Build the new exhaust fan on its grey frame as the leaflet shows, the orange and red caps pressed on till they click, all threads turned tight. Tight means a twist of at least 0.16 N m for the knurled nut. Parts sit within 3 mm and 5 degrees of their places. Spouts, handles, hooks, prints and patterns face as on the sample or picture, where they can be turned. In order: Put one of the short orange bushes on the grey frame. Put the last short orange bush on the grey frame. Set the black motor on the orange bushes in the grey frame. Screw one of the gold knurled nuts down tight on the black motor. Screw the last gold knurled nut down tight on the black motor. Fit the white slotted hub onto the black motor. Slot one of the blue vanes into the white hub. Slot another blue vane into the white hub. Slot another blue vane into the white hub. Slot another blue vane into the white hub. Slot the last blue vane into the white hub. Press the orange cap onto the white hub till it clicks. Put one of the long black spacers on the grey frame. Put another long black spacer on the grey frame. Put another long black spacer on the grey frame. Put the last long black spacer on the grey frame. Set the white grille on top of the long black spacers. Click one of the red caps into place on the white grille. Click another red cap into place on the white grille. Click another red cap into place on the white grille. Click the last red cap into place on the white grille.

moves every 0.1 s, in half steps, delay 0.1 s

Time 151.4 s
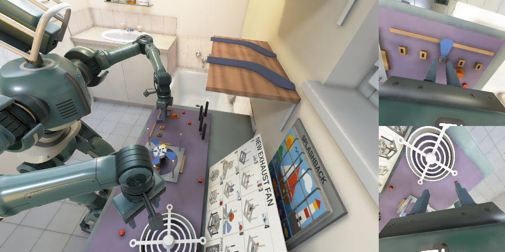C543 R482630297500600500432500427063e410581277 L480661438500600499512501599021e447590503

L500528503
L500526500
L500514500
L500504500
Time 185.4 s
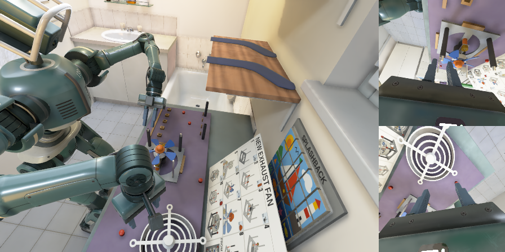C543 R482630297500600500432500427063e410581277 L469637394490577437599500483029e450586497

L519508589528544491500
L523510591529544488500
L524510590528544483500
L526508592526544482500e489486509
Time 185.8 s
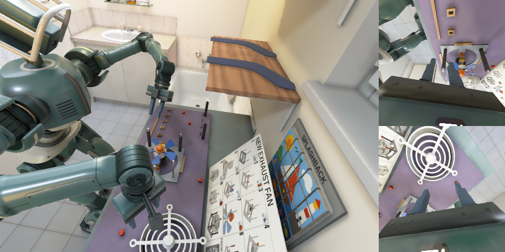C543 R482630297500600500432500427063e410581277 L473638412479589459589499453031e449586499

L526508592525544480500e485486514
L527508590524544479500
L530508591523544477500
L534508585519544475500
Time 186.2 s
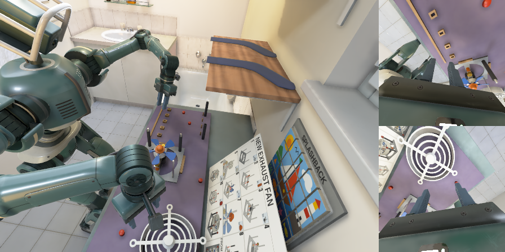C543 R482630297500600500432500427063e410581277 L478639432483597483568499426031e445584502

L543506578516544475500
L556506568515542473500
L571506552510538474500
L581506536508534478500e503502498
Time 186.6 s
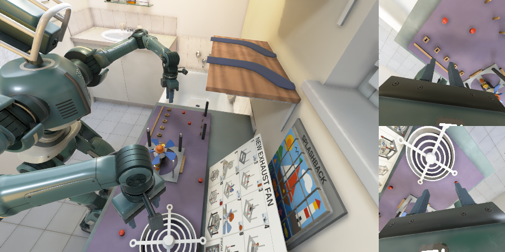C543 R482630297500600500432500427063e410581277 L487641450499600499540499408031e441585508

L586504522505528481500e513496485
L587504511504524482500
L588504505502524483500
L589504504501524484500
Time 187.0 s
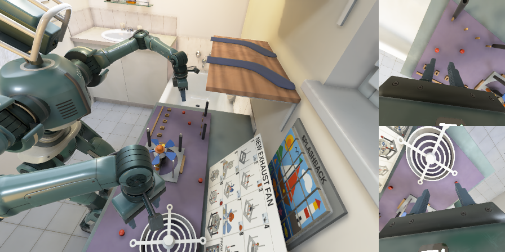C543 R482630297500600500432500427063e410581277 L506642457514599502518500402031e443585505

L591504503501522484500
L591504503499522483500
L588504502498522484500
L582502502498522484500
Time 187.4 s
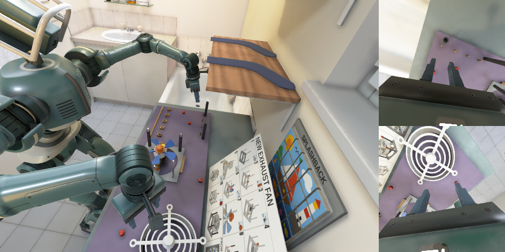C543 R482630297500600500432500427063e410581277 L525643459526597500500500400031e449588499

L557496499499514488500
L527490499498506494500
L508490497
hold
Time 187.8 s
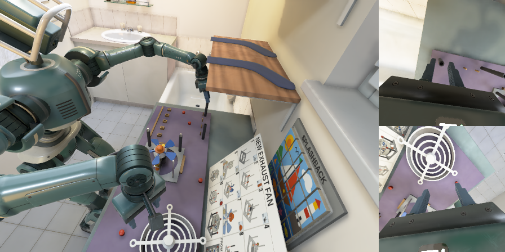C543 R482630297500600500432500427063e410581277 L538642460533594496489500401031e453590494

hold
hold
L500516500
L500530500
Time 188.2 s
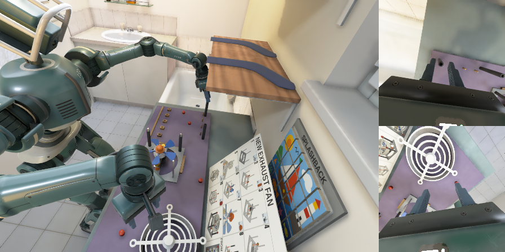C543 R482630297500600500432500427063e410581277 L538642459534594496489499401031e453590494

L500536500
L500534500500500500469
L500522500
L500510500
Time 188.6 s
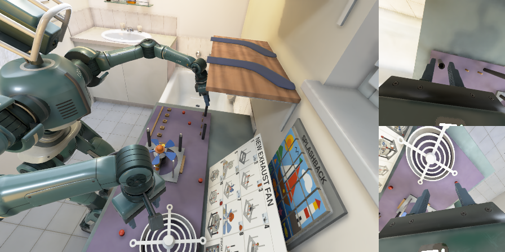C543 R482630297500600500432500427063e410581277 L538649460534594496489500401027e453593495

hold
hold
hold
hold
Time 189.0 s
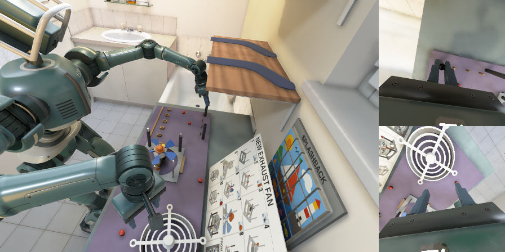C543 R482630297500600500432500427063e410581277 L538650460534594496489500401013e453593495

L500482500e500486497
L498464497500502500500
L486460483
L471470469502504499500
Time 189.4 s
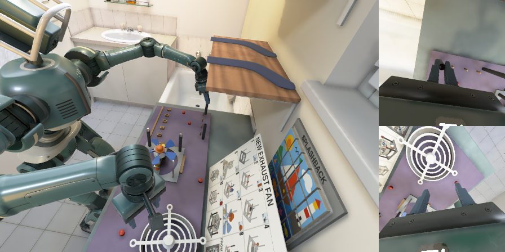C543 R482630297500600500432500427063e410581277 L537645459534594495488499401013e453591495

L454484460502506499500
L439498454500508500500
L432502452498508501500
L432500452500508503500
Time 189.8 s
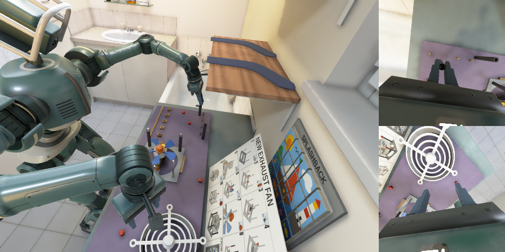C543 R482630297500600500432500427063e410581277 L525642447534594494483500401013e450588499

L434494448501510502500
L439490444500510500500
L445488439500510500500e503480488
L450484432498510501500
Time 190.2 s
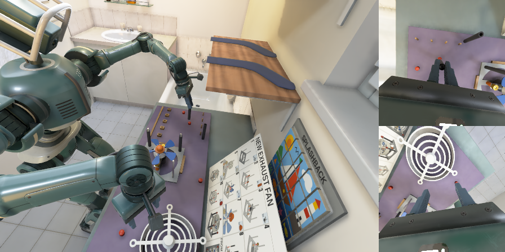C543 R482630297500600500432500427063e410581277 L512641437534594492477500403013e449586499

L453480430498510501500
L456478430500510500500
L459478431500510500500
L459478431500510500500
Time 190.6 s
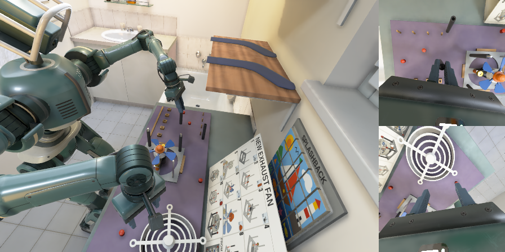C543 R482630297500600500432500427063e410581277 L503636421533594489469500405013e451582494

L458478429500510500500
L459478431498510501500e513476455
L459478431498510501500e510474451
L458478429500510500500
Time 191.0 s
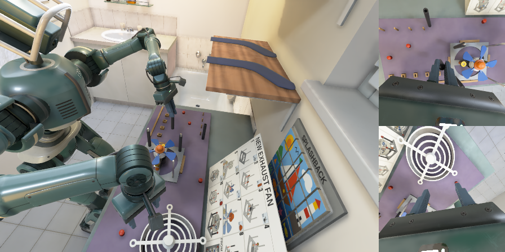C543 R482630297500600500432500427063e410581277 L494631405532594486462499408013e455577484

L458478429500510500500
L457480432500510500500
L458478429500510500500
L458478429498510501500
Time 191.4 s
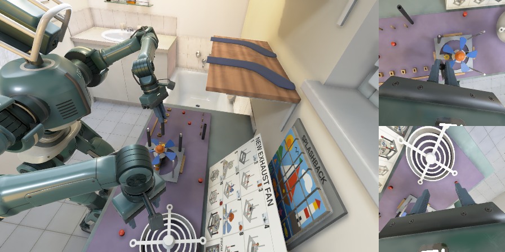C543 R482630297500600500432500427063e410581277 L483626387530594484454500411013e457572469

L458478429498512501500
L458478429500512500500
L458478429500510500500
L456480430500510500500e491480436
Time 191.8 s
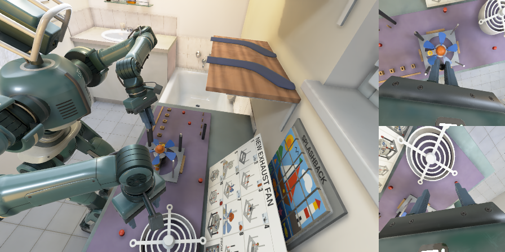C543 R482630297500600500432500427063e410581277 L475621373529594482448500415013e457569458

L457480432500510500500
L460480432498510501500
L469494448498508501500
L481506469
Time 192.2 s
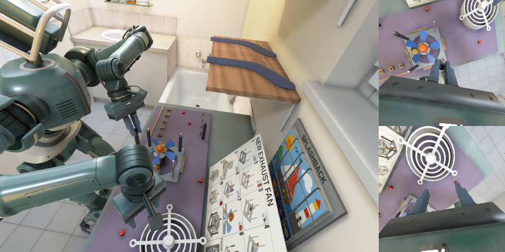C543 R482630297500600500432500427063e410581277 L466617358527594479441499419013e455566444

L492508486
hold
hold
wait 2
L501504502
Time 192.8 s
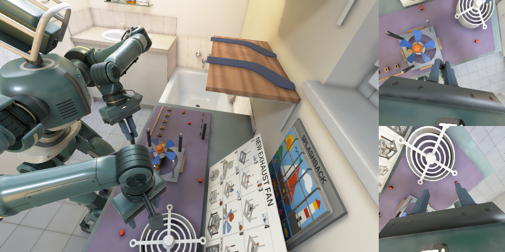C543 R482630297500600500432500427063e410581277 L465618355527594479441499419013e455566440

L501506502502500499500
L501508502
L500508500
L500508500
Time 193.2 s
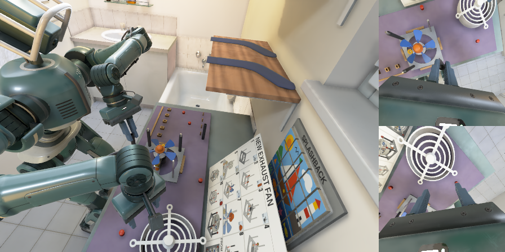C543 R482630297500600500432500427063e410581277 L465619355528594480441500419013e455566440

L500510500
L500510500
L503508500
hold
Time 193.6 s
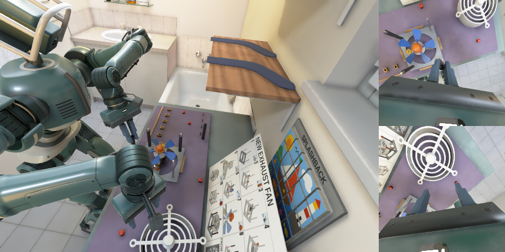C543 R482630297500600500432500427063e410581277 L465621355527594479441500419013e455567440

L500500500
hold
hold
L500514500
L500532500
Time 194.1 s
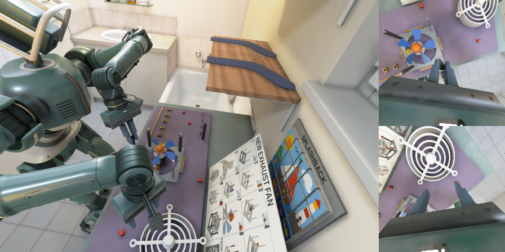C543 R482630297500600500432500427063e410581277 L465622355527594480441500419013e455567440

L500546500
L500554500
L500558500
L498560501
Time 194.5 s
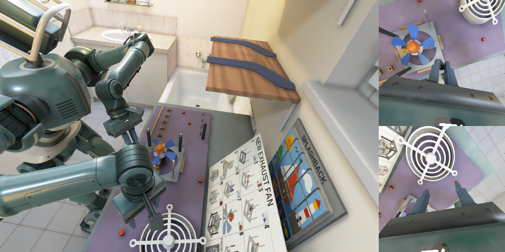C543 R482630297500600500432500427063e410581277 L465635355528594480441500419013e458573438

L498558501
L500554500
L500540500
L500526500500502500511
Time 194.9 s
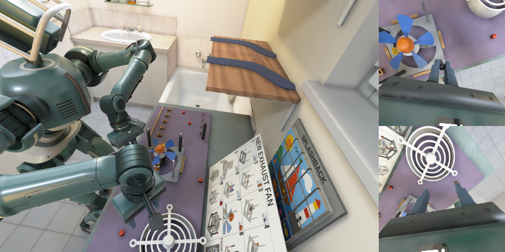C543 R482630297500600500432500427063e410581277 L465646355528594480441500419013e459578437

L500512500
L500504500
hold
hold
hold
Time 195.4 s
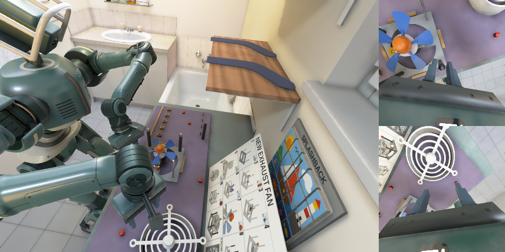C543 R482630297500600500432500427063e410581277 L465648355528594480440500420024e460579437

L500480500
L501458502
L511446511502510503500
L524446527507522509507
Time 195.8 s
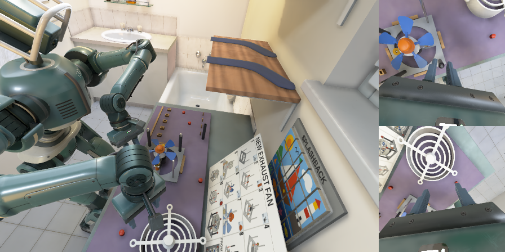C543 R482630297500600500432500427063e410581277 L465642355527594480439500420024e459577438

L547466550514538515500
L563492568522554518500
L571502579526562518500
L571502579527562515500
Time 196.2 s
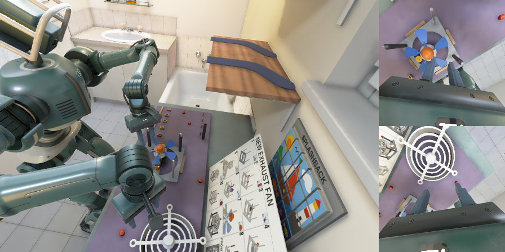C543 R482630297500600500432500427063e410581277 L476636368510599486417500444031e461579448

L573502580529564511500
L575502581531564507500
L577500579532562503500
L580498580533564500500
